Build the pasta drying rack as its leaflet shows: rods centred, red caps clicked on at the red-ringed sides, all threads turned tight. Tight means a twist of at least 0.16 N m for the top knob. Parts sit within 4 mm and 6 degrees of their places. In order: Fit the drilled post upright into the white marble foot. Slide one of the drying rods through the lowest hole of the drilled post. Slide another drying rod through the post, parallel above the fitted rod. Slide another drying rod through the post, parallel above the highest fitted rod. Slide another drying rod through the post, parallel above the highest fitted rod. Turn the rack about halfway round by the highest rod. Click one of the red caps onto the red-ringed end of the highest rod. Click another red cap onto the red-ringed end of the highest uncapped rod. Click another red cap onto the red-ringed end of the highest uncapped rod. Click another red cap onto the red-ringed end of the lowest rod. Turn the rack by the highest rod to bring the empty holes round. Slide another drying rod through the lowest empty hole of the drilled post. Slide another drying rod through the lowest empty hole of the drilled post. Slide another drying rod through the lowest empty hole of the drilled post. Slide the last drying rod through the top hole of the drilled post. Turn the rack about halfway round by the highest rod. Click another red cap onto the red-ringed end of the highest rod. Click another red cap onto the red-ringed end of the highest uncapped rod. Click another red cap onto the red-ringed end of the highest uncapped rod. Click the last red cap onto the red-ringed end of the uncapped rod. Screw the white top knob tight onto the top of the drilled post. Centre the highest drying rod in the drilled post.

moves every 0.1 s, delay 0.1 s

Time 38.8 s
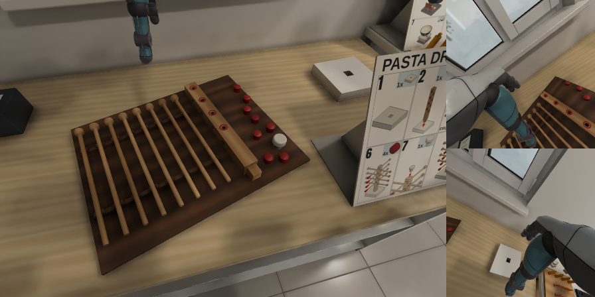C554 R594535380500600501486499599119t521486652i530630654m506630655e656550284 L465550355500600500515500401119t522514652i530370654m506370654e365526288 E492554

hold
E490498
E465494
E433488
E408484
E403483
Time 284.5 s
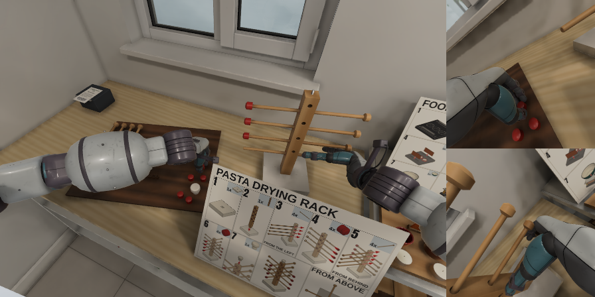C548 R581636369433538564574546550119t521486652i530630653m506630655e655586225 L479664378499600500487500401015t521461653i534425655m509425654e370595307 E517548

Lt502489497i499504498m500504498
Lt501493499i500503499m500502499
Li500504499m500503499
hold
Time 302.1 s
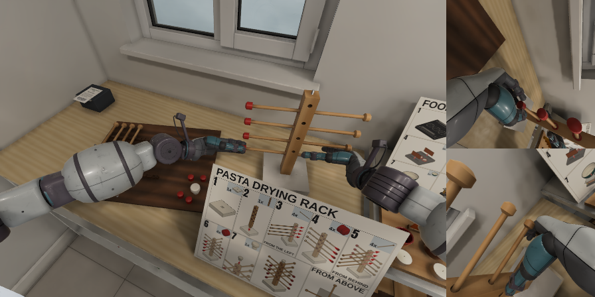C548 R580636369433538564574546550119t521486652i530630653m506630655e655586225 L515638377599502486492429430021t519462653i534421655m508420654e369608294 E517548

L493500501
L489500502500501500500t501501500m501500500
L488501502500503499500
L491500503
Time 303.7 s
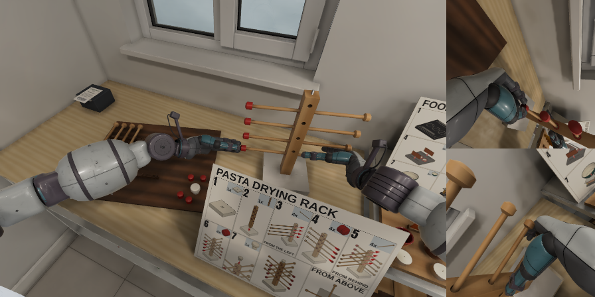C548 R580636369433538564574546550119t521486652i530630653m506630655e655586225 L510638378599501484489429431005t521457653i534432655m509430654e367606293 E517548

Lt500496500i500502500m500504500
Lt500496500
Lt500496500
Lt500496500
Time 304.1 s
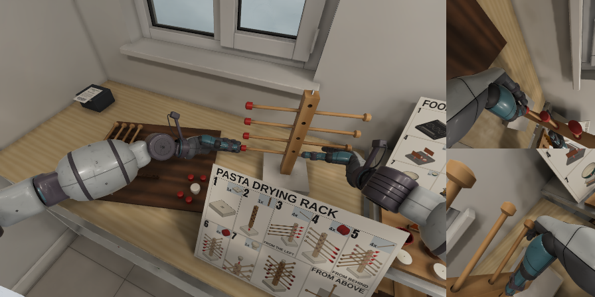C548 R580636369433538564574546550119t521486652i530630653m506630655e655586225 L510638378599501484489429431000t521452653i534435655m509435655e367606293 E517548

Lt500496499i499503499m499503499
Lt501486495i498507497m499507496
Lt503477490i497512495m498512494
Lt502483493i498508496m499508495
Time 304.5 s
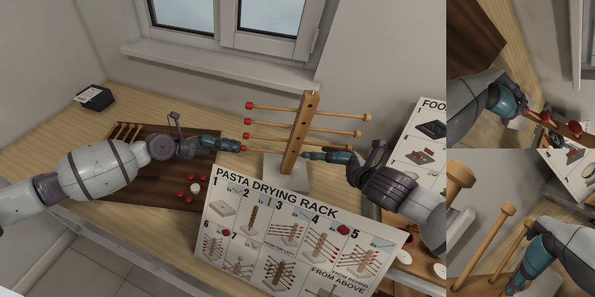C548 R580636369433538564574546550119t521486652i530630653m506630655e655586225 L510638378599501484489429431000t521449653i533437655m509437654e367606293 E517548

Lt501491497i499504498m500504498
Lt500499500i500500499m501500500
Lt500501500i500499500m500499500
Lm499500500
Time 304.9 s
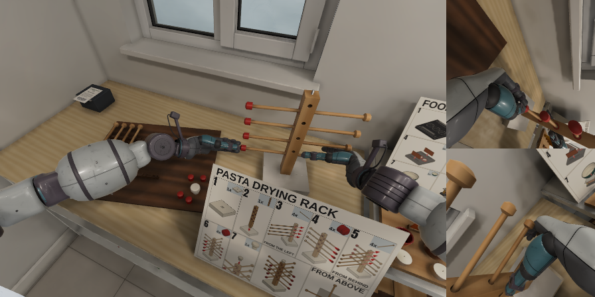C548 R580636369433538564574546550119t521486652i530630653m506630655e655586225 L510638378599501484489429431000t521448652i534437654m509437654e367606293 E517548

Lt500500499m499500500
Li500501500
hold
Lt500499500i500502500m500501500
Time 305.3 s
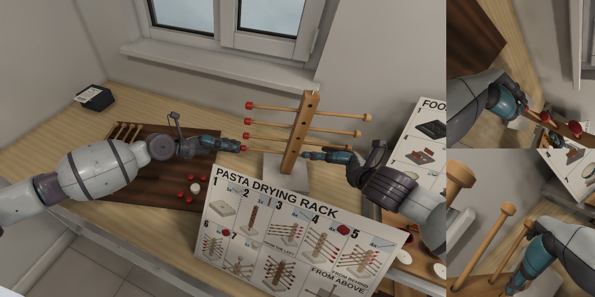C548 R580636369433538564574546550119t521486652i530630653m506630655e655586225 L510638378599501484489429431000t521449652i534436654m508436654e367606293 E517548

Li499502500m501501500
hold
hold
hold
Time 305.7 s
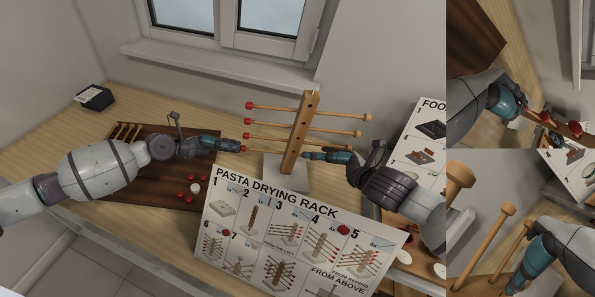C548 R580636369433538564574546550119t521486652i530630653m506630655e655586225 L510638378599501484489429431000t521450652i533437655m509437654e367606293 E517548

hold
hold
hold
hold
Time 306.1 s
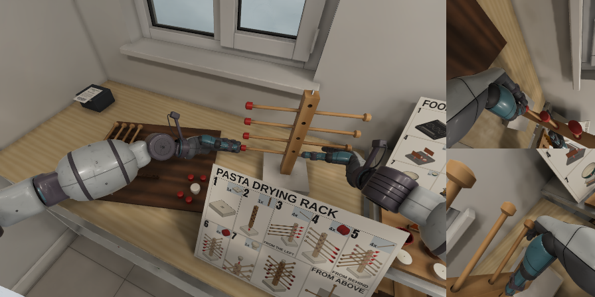C548 R580636369433538564574546550119t521486652i530630653m506630655e655586225 L510638378599501484489429431000t521450652i533437655m509437654e367606293 E517548

hold
hold
hold
hold
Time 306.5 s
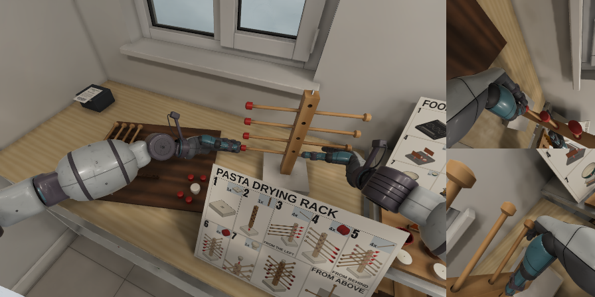C548 R580636369433538564574546550119t521486652i530630653m506630655e655586225 L510638378599501484489429431000t521450652i533437655m509437654e367606293 E517548

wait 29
L501500500
L503500500
L504500500
L504500500500501500500
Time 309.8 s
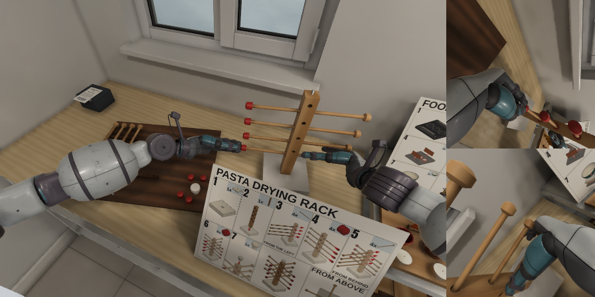C548 R580636369433538564574546550119t521486652i530630653m506630655e655586225 L511638378599501484489429431000t521450652i533437655m509437654e368606294 E517548

R497500500 L505500499
R494500501 L507500498e503500504
R492500501 L509499497e503500504
R490499502 L511499496e504501504
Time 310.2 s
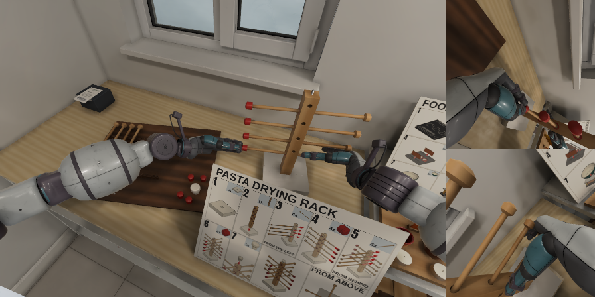C548 R580636369433539564574545550119t521486652i530630653m506633654e655586225 L512639378599501483489429431000t521451653i533437655m509439653e369607294 E517548

R488499502m500496501 L513499495t501488496i499505497m499503499
R486499502m500494502 L514500495t503477491i497510495m499507496
R485500502 L513499495t504472488i497512494m499509495
Rm500491503 Li496516494m499509496
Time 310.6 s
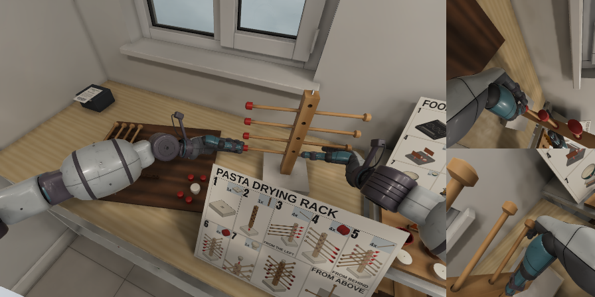C548 R580636369434539564574545550119t521486652i530630653m506635653e655586226 L513639377599501484490429431000t522448652i534435655m508441651e369606295 E517548

Rm500490503
Rm500489503 Lt503476490
Rm500489503
Rm500489503 Li495513494m500508496
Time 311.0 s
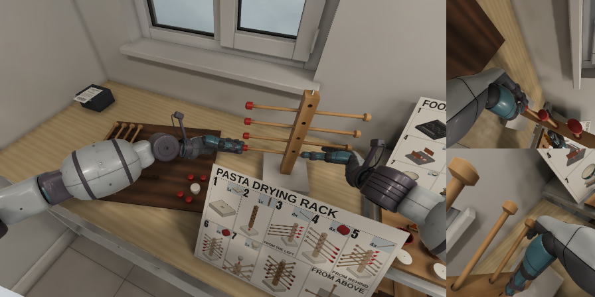C548 R580636369434539564574545550119t521486652i530630653m506634653e655586226 L513638377599501484490429430000t522446651i535436655m507441652e369606295 E517548

Rm500489503
Rm501489503
hold
Rm501490503
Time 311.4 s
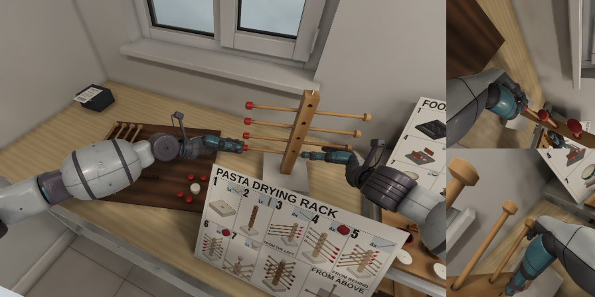C548 R580636369434539564574545550119t521486652i530630653m506630654e655586226 L513638377599501484490429430000t522445651i535435655m508441651e369606295 E517548

hold
R488500502 L510500496
R491500501 L506500497
R495500501 L503500498
R498500501 L500500500
R502500500m500496501 L497500501
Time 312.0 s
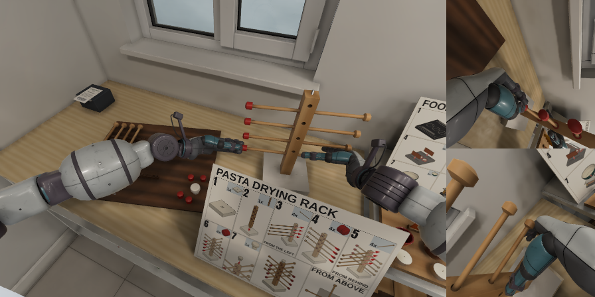C548 R580636369433539563574545550119t521486652i530630653m506626656e655586225 L513638377599501484489429430000t522445651i535435655m508441652e368606295 E517548

R507500499m500499500 L494500501i495515493
R508501498m499502500 L495500500
Rm499506499 Lt501485494i497510496m500505497
Rm500507498 L499500500t502483492i497511495m500506496
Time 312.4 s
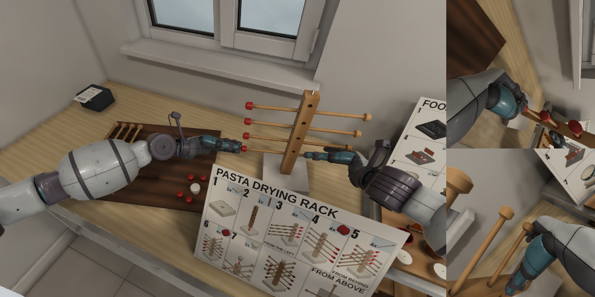C548 R582636368433538564574546550119t521486652i530630653m506623656e655586224 L511638377599501483489429431000t522445651i534436654m508440652e368606294 E517548

Lt502480491i497513495m499508496
Lt502478490i496514494m499509495
Li496514494
hold
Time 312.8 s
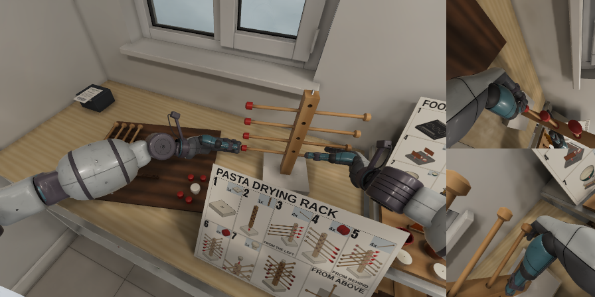C548 R582636368433538564574546550119t521486652i530630653m506630655e655586224 L510638377599501483489429431000t522445651i534436655m508440652e367606294 E517548

Lt502480491i497513494m498508496
Lt502487494i498509496m498504498
Lt501494497i500505498m498500500
Lt500502500i500501500m500497502
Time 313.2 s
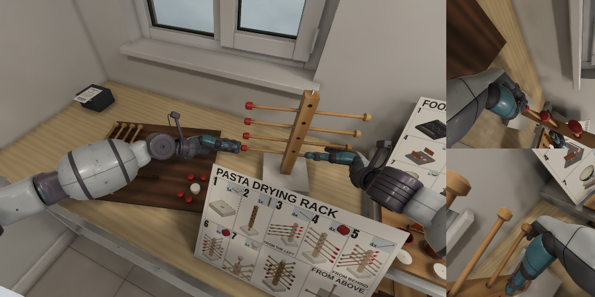C548 R582636368433538564574546550119t521486652i530630653m506630654e655586224 L510638377599501483489429431000t522445651i533436655m508440652e367606294 E517548

Lt499505500i501500500m500495502
hold
hold
Lt500502501
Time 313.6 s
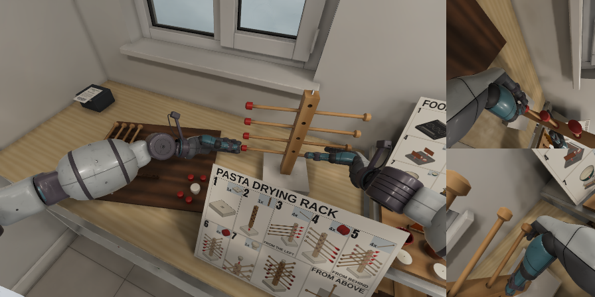C548 R582636368433538564574546550119t521486652i530630653m506630654e655586224 L510638377599501483489429431000t522449651i535436655m507436654e367606294 E517548

Lt501492498i498504498m500504498
Lt502481493i497509496m499510495
Lt503475490i496512495m499512494
Lt503482492i497509496m500509495
Lt502491496i498506498m501503498
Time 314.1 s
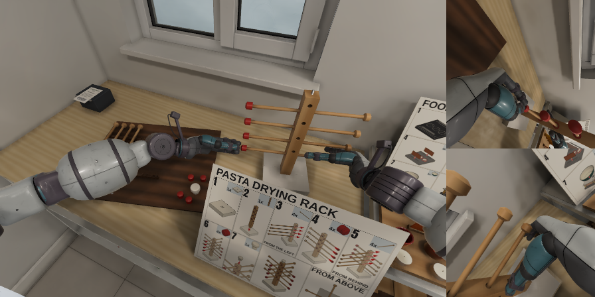C548 R582636368433538564574546550119t521486652i530630653m506630654e655586224 L510638377599501483489429431000t521444650i534436654m506440652e367606294 E517548

Lt501499499i500503499m502499501
Lt499506501i501499500m501496502
Li500499500
hold
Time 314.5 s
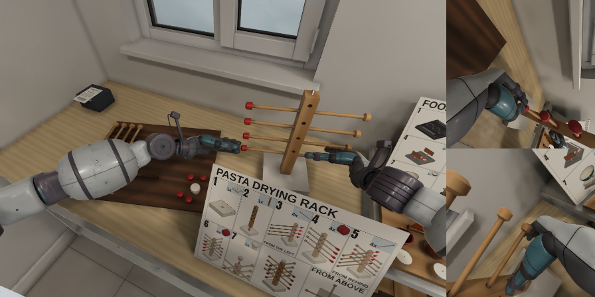C548 R582636368433538564574546550119t521486652i530630653m506630654e655586224 L510638377599501483489429431000t522447650i535435654m507438653e367606294 E517548

Lt499503501
Lt500496499i499503499m500502499
Lt501485495i498509497m500507497
Lt500505502i500499501m501498501
Lt500505502
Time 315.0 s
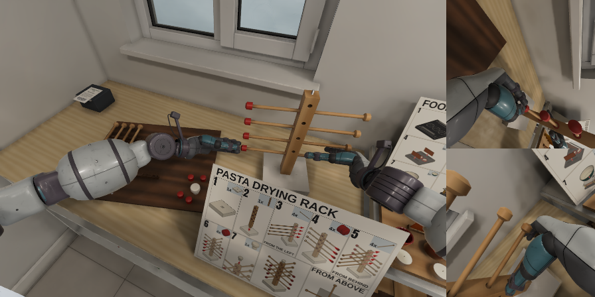C548 R582636368433538564574546550119t521486652i530630653m506630654e655586224 L510638377599501483489429431000t521447650i534437654m507438653e367606294 E517548

Lt500504502
hold
Lt500499501i500501500m500501500
Lt500498501m500501500
Lt500497500
Lt501492497i499505498m500504498
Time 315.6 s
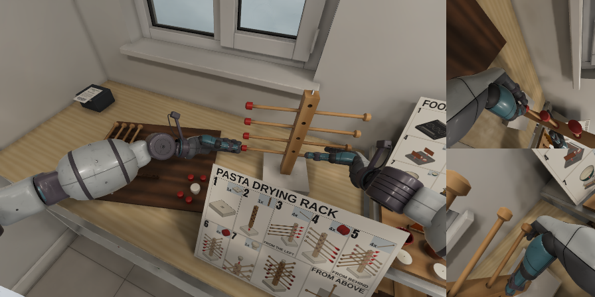C548 R582636368433538564574546550119t521486652i530630653m506630654e655586224 L510638377599501483489429431000t521452653i534435655m508435655e367606294 E517548

Lt502482493i497509496m500509495
Lt504473488i496514493m499514492
Lt503481493i497509496m499509495
Lt502490496i499505498m498505498
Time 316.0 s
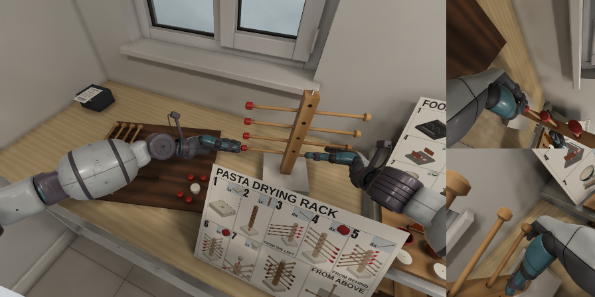C548 R582636368433538564574546550119t521486652i530630653m506630654e655586224 L510638377599501483489429431000t521447652i534438654m510438653e367606294 E517548

Lt501498499i500501500m499501500
Lt500503500i500499500m500499501
Li500499500
Lm500499500
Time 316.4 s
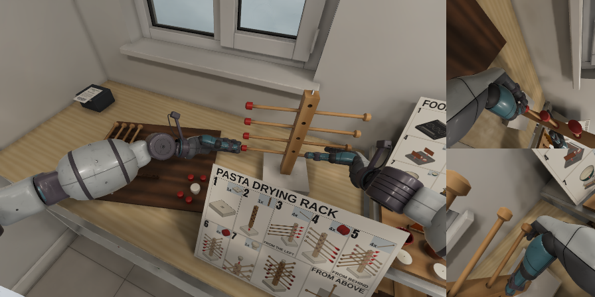C548 R582636368433538564574546550119t521486652i530630653m506630654e655586224 L510638377599501483489429431000t521449652i534436654m508437654e367606294 E517548

hold
Li500501500
Lt500499500
hold
Lm500501500
hold
Lt500498500i499502499
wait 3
Lt500499500
hold
R502493500e503493500 L494500502i499500500m501500500
R507479499e507484498 L482500504501501500500t500504500i500495500m501495500
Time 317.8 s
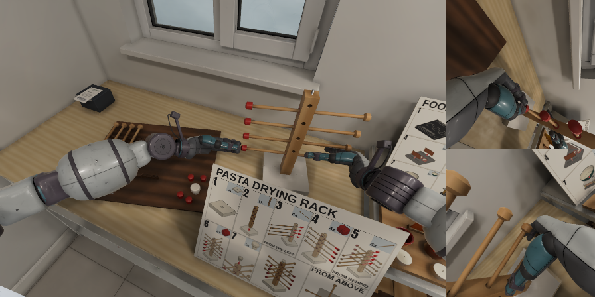C548 R582636368433538564574546550119t521486652i530630653m506630654e655586224 L510638377599501483489429431000t521449653i534436654m508437654e367606294 E517548

R510461499e510476496 L469500509505506502500t500509500i500490500m501489500
R506448499e511473497 L462499512512513504500t500511501i501488500m500488500e498508488
R502439500500500500500e510472500 L459497516517519505500i500491500e505512493
R500437501e509472502 L460500516519522506500
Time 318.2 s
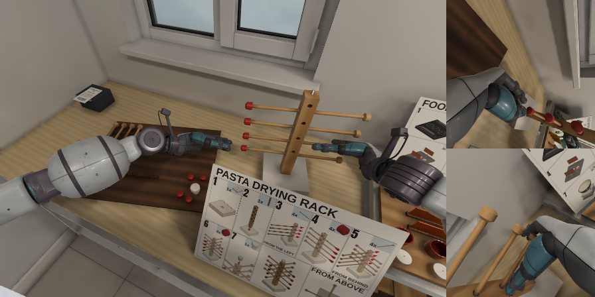C548 R585623368433538564574546550119t521486652i530630653m506630654e659578223 L500638380597505475485434426008t521456653i534428654m509427654e365605291 E517548

R500436502e508472502 L461498518520523506500
R500438501e506474503 L462498517520523507500m500499500
R500437501e505475504 L462497517521523507500
R500437500e505476504 L462499516520524507500
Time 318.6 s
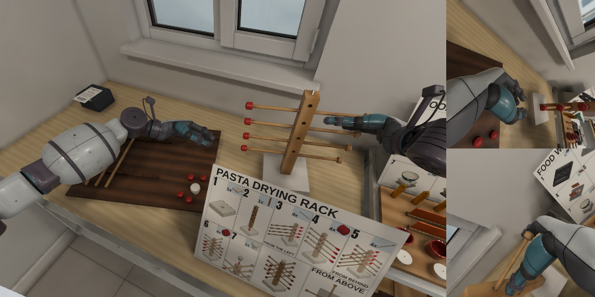C548 R585597368433538564574546550119t521486652i530630653m506630654e662567224 L484638385584523451465453419016t521460654i533423654m509424654e368607294 E517548

R500438501500499500500e504476505 L463499515520524507500
R500443501499496499500e503477506 L463499515520523507500
R499453502498490497500e502478506 L464499514521523507500
R497468503497482494500 L464501513520523508500
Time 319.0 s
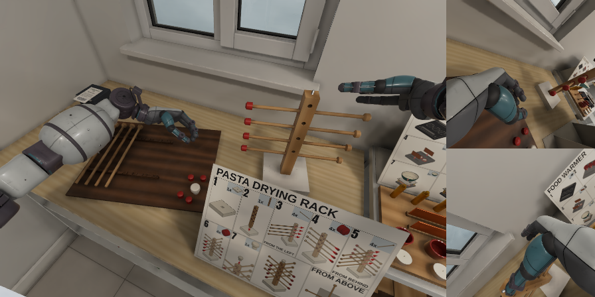C548 R585573368432539563573545551119t521486652i530630653m506630654e663557226 L468639391563545437443471423017t522461654i533423654m509423654e372603302 E517548

R495480505497475491500 L464499513520524508500
R494492506496471490500 L464501513520524508500
R493497506496470490500 L464502513521523507500
R492499506496469489500 L464502512521523507500
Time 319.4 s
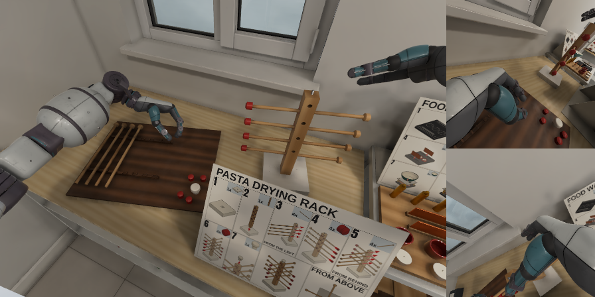C548 R582564368422549538559541569119t521486652i530630653m506630654e663551230 L452640396537568436423484439017t521461654i533423654m509423654e376598310 E517548

R491499505498469489500 L463502511520523508500
R490498504499469488500 L463502510520523508500
R490499504500470488500e488496534 L463504509520523507500
R489498504502470488500e486494536 L463504508520523507500
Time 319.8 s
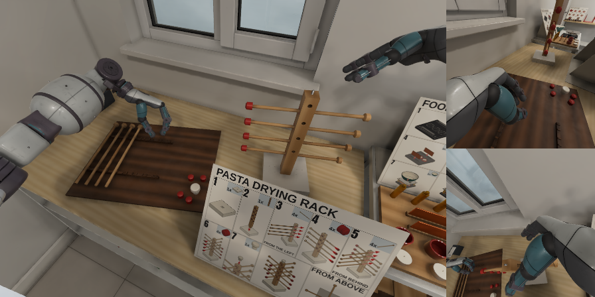C548 R579564369421562502531537587119t521486652i530630653m506630654e660551242 L436641401511586451408490462017t521461654i533423654m509423654e376593314 E517548

R488498503503469489500 L463504509520523507500
R488498503504469489500 L462505508520523507500
R488499503505470489500 L463508507519523507500e484488492
R488499502506470490500 L465510506518521507500
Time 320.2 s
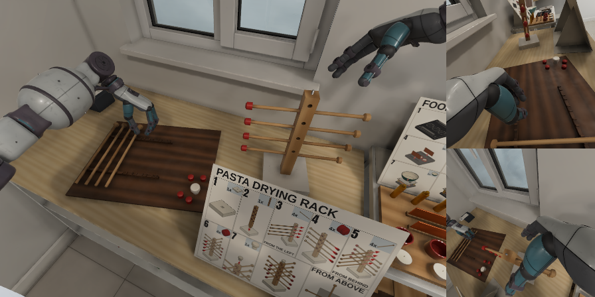C548 R575564369437574474497531595119t521486652i530630653m506630654e654549257 L420644405491597476401488490017t521461654i533423654m509423654e372588313 E517548

R487499501507469491500 L471513505515517505500
R488498500507469492500e482494528 L480517503511512503500
R488499500508470492500e483493526 L489516502506507502500
R488499500509470493500e484495523 L496512501
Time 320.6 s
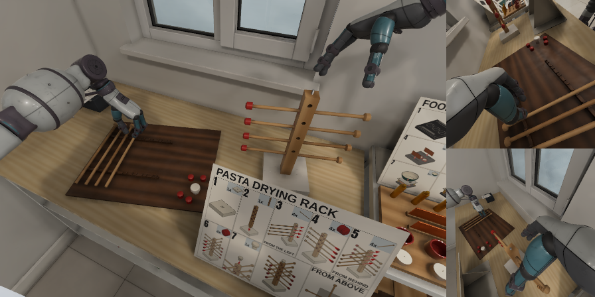C548 R572564369462583460461525589119t521486652i530630653m506630654e646548269 L408649408481598501402481511017t521461654i533423654m509423654e366586309 E517548

R488500499510470494500e484498521 L500507500
R489498499511469496500e485499519
R490498498511469497500e486499517
R490501497511470498500
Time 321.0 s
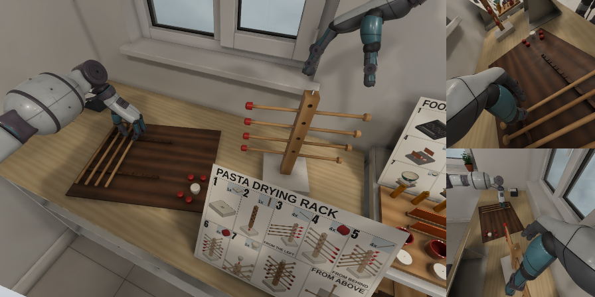C548 R568563368486591462430518569119t521486652i530630653m506630654e640547277 L406652409480598503403480513017t521461654i533423654m509423654e366587309 E517548

R489499497511470499500
R490499497511470500500
R491500497510470502500 L500501500
R492500498510470503500e489503511
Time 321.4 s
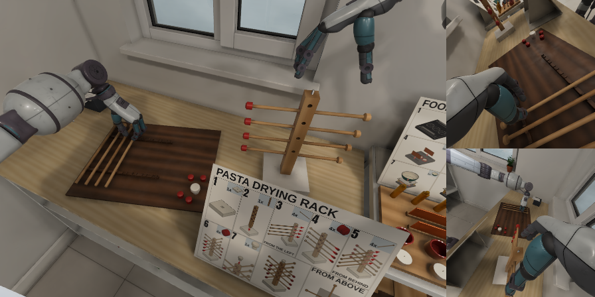C548 R565564368502597475407511536119t521486652i530630653m506630654e635548283 L406652409480598503403480513017t521461654i533423654m509423654e366587309 E517548

R493502498510469504500
R493503497510469504500
R493511497509472505500 L500500500
R494522498507477504500
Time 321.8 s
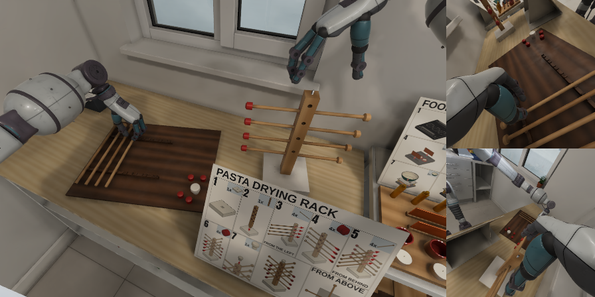C548 R562564367504599491400504495119t521486652i530630653m506630654e631551287 L406652409480598503403480513017t521461654i533423654m509423654e366587309 E517548

R497532499505483503500
R498538500503490502500e499518497
R499539500501495501500e501517495
R500539500e502517494
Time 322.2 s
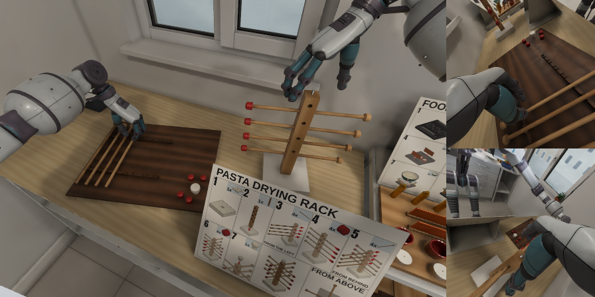C548 R560576367500600500405500470119t521486652i530630653m506630654e629558287 L406652409480598503403480513017t521461654i533423654m509423654e366587309 E517548

R500538499
R500532500
R500523500
R500512500
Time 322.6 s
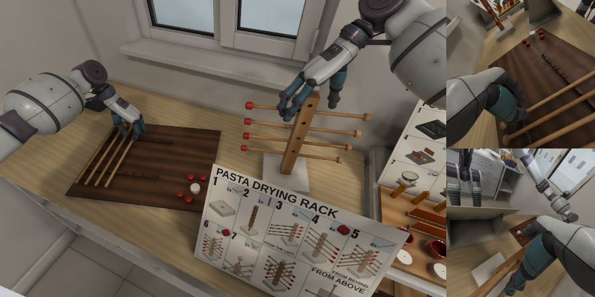C548 R560590367500600500405500469119t521486652i530630653m506630654e630565285 L406652409480598503403480513017t521461654i533423654m509423654e366587309 E517548

hold
hold
hold
hold
hold
